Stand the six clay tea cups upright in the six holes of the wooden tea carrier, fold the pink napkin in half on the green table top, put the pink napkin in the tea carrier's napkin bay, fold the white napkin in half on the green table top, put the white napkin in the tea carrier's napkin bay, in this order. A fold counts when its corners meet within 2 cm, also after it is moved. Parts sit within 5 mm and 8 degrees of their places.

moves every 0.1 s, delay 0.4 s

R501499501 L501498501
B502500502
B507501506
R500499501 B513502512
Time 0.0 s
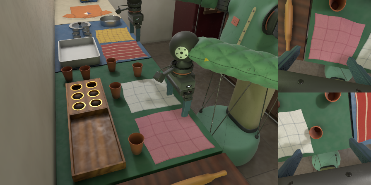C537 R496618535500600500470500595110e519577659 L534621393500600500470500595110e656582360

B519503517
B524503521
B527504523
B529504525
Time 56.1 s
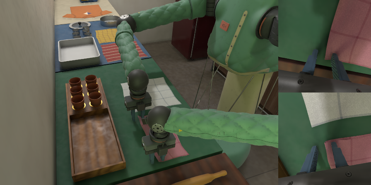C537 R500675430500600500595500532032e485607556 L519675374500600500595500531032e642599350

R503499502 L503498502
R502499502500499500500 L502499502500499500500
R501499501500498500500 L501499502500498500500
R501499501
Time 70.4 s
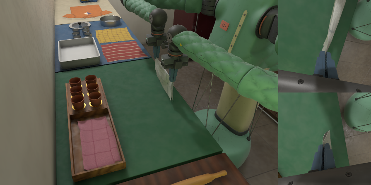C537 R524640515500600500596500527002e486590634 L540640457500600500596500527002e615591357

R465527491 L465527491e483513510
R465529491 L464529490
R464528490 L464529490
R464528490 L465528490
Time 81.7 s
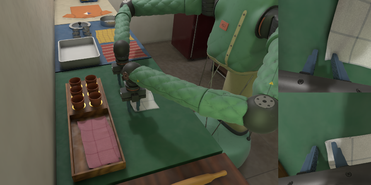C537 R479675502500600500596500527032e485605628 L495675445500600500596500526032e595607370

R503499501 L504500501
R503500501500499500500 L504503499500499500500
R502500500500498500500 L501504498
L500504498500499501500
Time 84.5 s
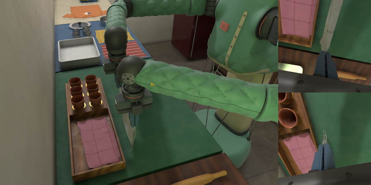C537 R480633436500600501595500530002e481585563 L497633380500600500595500530001e621587355

R466529491 L466530491e464513517
R466528491 L466529490e464514519
R467531491 L466530491
R465526490 L465526491
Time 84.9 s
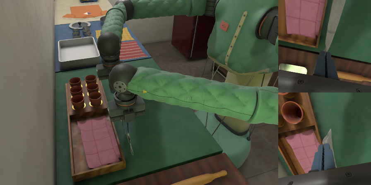C537 R473639432500600501595500530002e482587559 L490639376501600500595499530001e617589357

R467529491 L466529491
R466530492 L465529490
R466529491 L466529491
R467527491 L467527491e454515538
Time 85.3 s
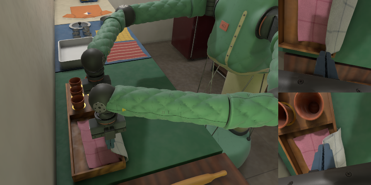C537 R457652427500600501595499530002e484592552 L475653371501600500595499530001e604593363

R475521493 L475520493
R484514496499500501528 L483513496499500501528
R493505500 L493505499
L500499502
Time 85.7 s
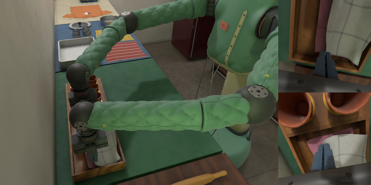C537 R442665422501600501595499530002e488598542 L460666366501600500595499530001e588600373

R502498502500500500500
hold
hold
hold
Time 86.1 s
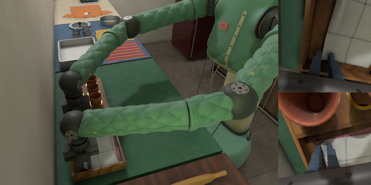C537 R436671420500600500595500530023e491602535 L453672364501600500595500530027e580602381

hold
hold
R501490501 L501490501
R501479501 L501479501
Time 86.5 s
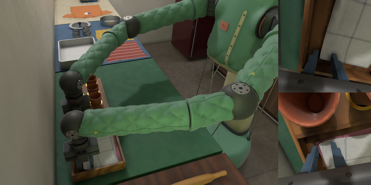C537 R436671420500600500595500530030e491602535 L454672364500600499595500530029e580602380

R501464502 L502464502
R503452503500500500540 L504453503500500500540e493483505
R512448504 L511448504e499480499
R522450507 L521449507e509484491
R533460511 L534459510e523488482
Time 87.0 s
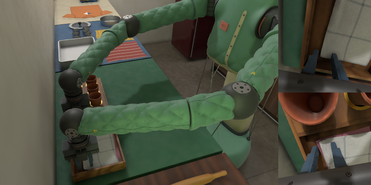C537 R436667420500600500595500530030e491600536 L453668364500600499595500530029e580600380

R542470514 L543471514
R548479515 L548478516
R551484517 L550485517
R551487517 L551487517e537500480
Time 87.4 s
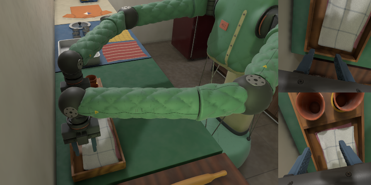C537 R441647422500600500595500530070e488589541 L458648365500600499595500530057e586591374

R548488516 L548489516
R537492512 L536490512
R524494508 L524493509
R510498505 L511497505
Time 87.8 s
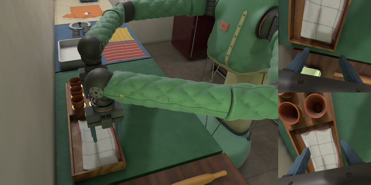C537 R460637428499600500595501530070e484586553 L478638372499600499595501530069e605588362

R503499502
R501499501
hold
hold
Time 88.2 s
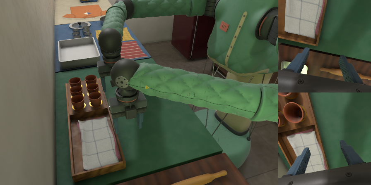C537 R476633433499600500595501530070e482585560 L494634377499600499595501530069e619587356

hold
R501498502 L501498503
R500498503
hold
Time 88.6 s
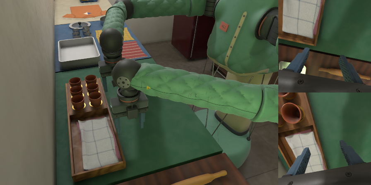C537 R477634433500600500595500530070e482585560 L494634377500600500595500530069e619587356

hold
hold
R496501499500500500460
R488505497500500500460
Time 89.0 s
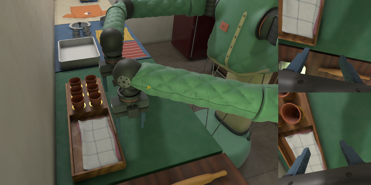C537 R477633434500600500595500530070e482585560 L495634377500600500595500530069e619587355

R477511493500500500460 L500498502
R467517490500500500467
R461520488
R459520488 L501498501
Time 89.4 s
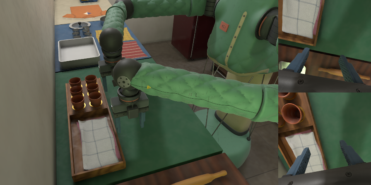C537 R476634433500600501595500530070e482585560 L495634377500600500595500530069e619587355

R458520488
R459521487
R462524488
R464528490
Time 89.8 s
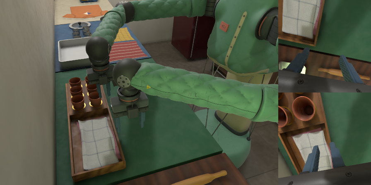C537 R463641428501600501595499530024e484589554 L494634377500600500595500530069e619587356

R471533492
R480534495
R488529498
R494521500
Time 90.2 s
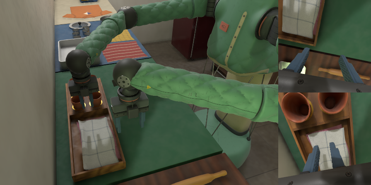C537 R445651422501600501595499530024e488593542 L494634377500600500595500530069e619587355

R499515501
R501512501499499501488
R501506502
R501501501500499500476
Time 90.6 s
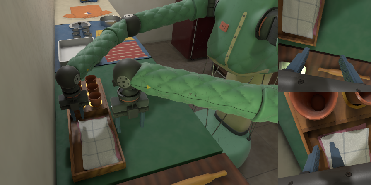C537 R435665419501600501595499530024e492599533 L494634377500600500595500530069e619587356

hold
R501498501500501500500
R501498502500500500500
R501498502
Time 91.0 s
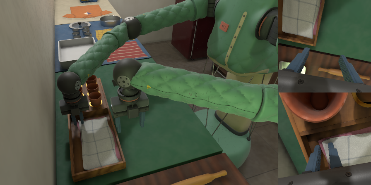C537 R435671419500600500595500531012e492602533 L494634377500600500595500530069e619587355

hold
R501498502499501500500
hold
hold
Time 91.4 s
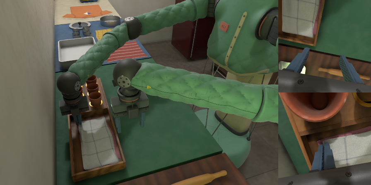C537 R435671419500600501595499531002e493602532 L494634377500600500595500530069e619587355

hold
R499497505
R498495509
R497496511
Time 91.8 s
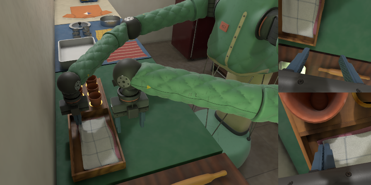C537 R435671419500600500595500531002e492602533 L494634377500600500595500530069e619587355

R498498510
R499499507
R500499503
hold
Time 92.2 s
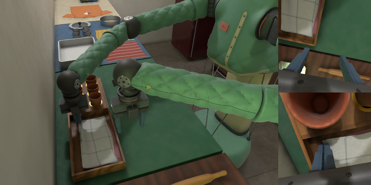C537 R434670421500600500595500531002e492602535 L494634377500600500595500530069e619587356

hold
hold
R501498502500499500522 L497503500500500500460
L492510497500500500460
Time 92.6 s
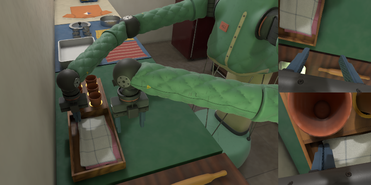C537 R433671423500600500595500531002e491602537 L494634377500600500595500530069e619587355

L485521493500500500460
R501497501500501500500 L478530490500500500460
R501490501 L474536488500500500465
R501480501 L475535488e472516515
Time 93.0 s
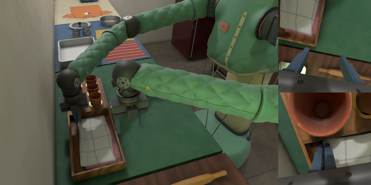C537 R433670423500600500595500531014e491602537 L493636377500600500595500530069e619587356

R501463502 L479534490
R504452503500500500540 L485529493
R513447505500500500540 L493526497
R523449508500500500540 L498523500
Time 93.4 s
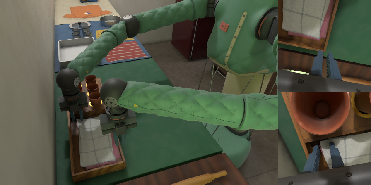C537 R433668423500600500595499531024e491602537 L484650372501600500595499530004e611593359

R534461512500500500540 L500518501
R543472514 L500516502
R550480516 L500515502
R552485517 L500511501
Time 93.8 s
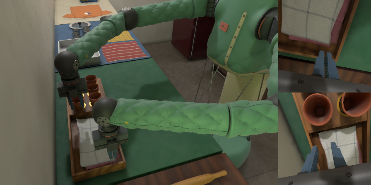C537 R437649424500600500595500531040e488592540 L478663369501600500595499530004e605598362

R551488516 L501505500
R550488516
R538491512
R525494509
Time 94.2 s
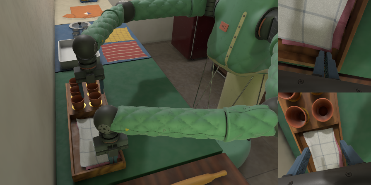C537 R455637430499600500595501531070e484586553 L478670369500600500595500530004e605603363

R513497505
hold
R501499501
hold
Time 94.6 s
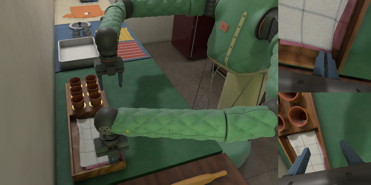C537 R473633436499600500595501531070e482585562 L478671369500600500595500530004e605603363

L501498501
L501500501
L501502501
L500502501
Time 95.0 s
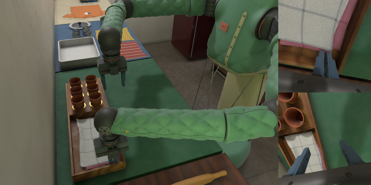C537 R475633436500600500595500531070e482585563 L478672369500600500595500530004e605603363

L500501502500499500500
L502500503
L505500503
L506500503
L506500504
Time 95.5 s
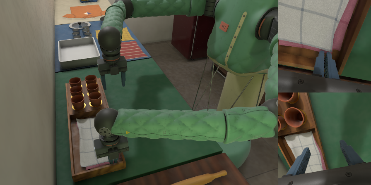C537 R475633436500600500595500531070e482585563 L478673369500600500595500530004e605604363

L506500505
L505500504
L503500503
hold
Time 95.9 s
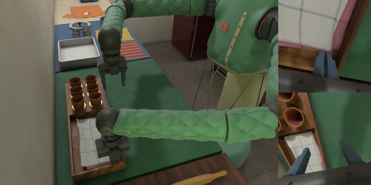C537 R475633436500600500595500531070e482585563 L479673369500600500595500531004e606604363

hold
hold
L501495502
L501490502
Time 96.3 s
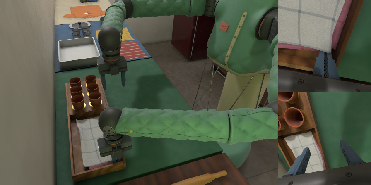C537 R475633436500600500595500531070e482585563 L481673370500600500595500531004e607605362

L500479501
L498470501
L498469501
L498475501
L499486500
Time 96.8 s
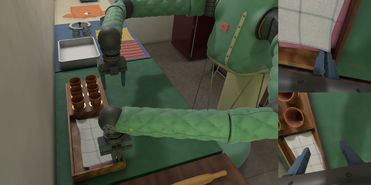C537 R475633436500600500595500531070e482585563 L481671370500600500595500531004e608604362

hold
hold
hold
L501498502
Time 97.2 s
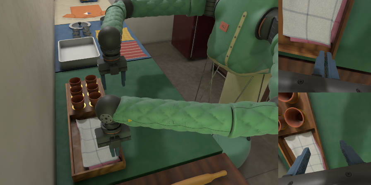C537 R475633436500600500595500531070e482585563 L480660370500600500595500531004e607600362

hold
hold
L500498502
hold
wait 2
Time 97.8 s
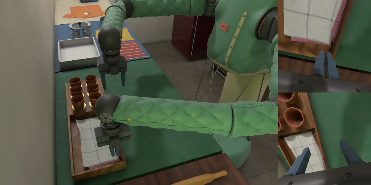C537 R475633436500600500595500531070e482585563 L480660370500600500595500531004e607599362

L501491501e493497504
L502483501500500501540
L507470502500500501540
L515462503499500500540
L526461503499500500540
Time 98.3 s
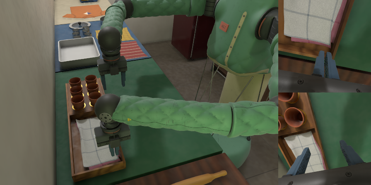C537 R475633436500600500595500531070e482585563 L480660370500600500595500531004e607600362

L535466504500500500540
L539470503501500500524
L537474504
L528481503500500499500e516493494
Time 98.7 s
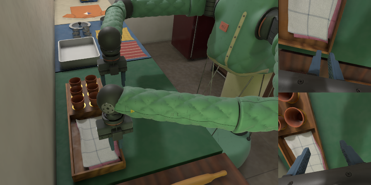C537 R475633436500600500595500531070e482585563 L483649371500600500595501531027e610594360

L517488503e505494498
L508493503
hold
hold
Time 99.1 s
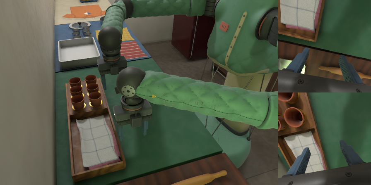C537 R475633436500600500595500531070e482585563 L498636372499600500595501531069e624591354

hold
hold
hold
hold
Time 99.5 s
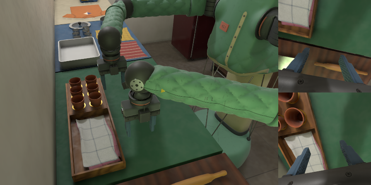C537 R475633436500600500595500531070e482585563 L503634372500600499595500531069e628588352

L500498501
hold
hold
hold
hold
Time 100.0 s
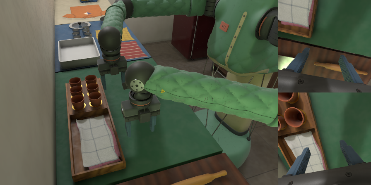C537 R475633436500600500595500531070e482585563 L503634372500600500595500531069e628588352

hold
hold
hold
hold
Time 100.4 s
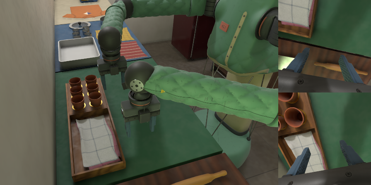C537 R475633436500600500595500531070e482585563 L503634372500600500595500531069e628588352

hold
hold
hold
hold
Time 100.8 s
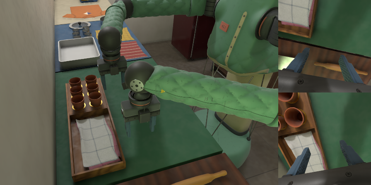C537 R475633436500600500595500531070e482585563 L503634372500600500595500531069e628588352

done
